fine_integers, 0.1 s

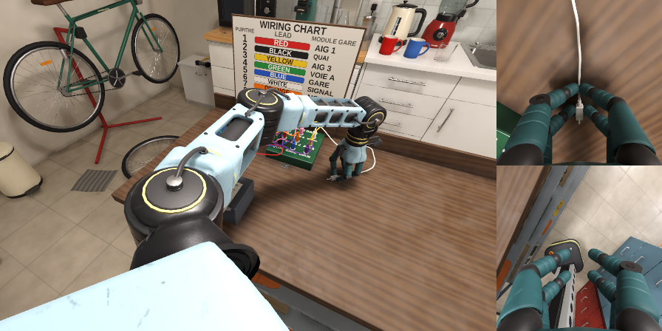R 396 -286 195, 0 0 -100, -23 -97 0, 25, tips 19 -20 131, 19 20 131, -19 20 131, -19 -20 131. L 563 417 15, 1 0 -100, -15 -99 0, 0, tips 19 7 131, 19 -8 131, -19 -13 131, -19 14 131. Base. Head 66 44. Camera 86 75 534, 29 66 -69, 92 -40 0
39587,-28556,19489,-31198,3608,-3,2458,1854,-2044,13087,1857,2035,13069,-1857,2040,13089,-1857,-2040,13085,56335,41704,1529,-31300,2372,-95,0,1864,654,13141,1857,-764,13149,-1857,-1280,13147,-1857,1363,13118,0,0,0,11560,7596

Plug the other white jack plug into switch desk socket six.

39621,-28526,19486,-31211,3609,9,2450,1854,-2087,13070,1857,2095,13047,-1857,2084,13079,-1857,-2087,13079,56296,41640,1189,-31336,2363,-105,0,1863,106,13141,1857,-218,13148,-1857,-1180,13146,-1857,1280,13118,-11,-4,-2,11540,7599
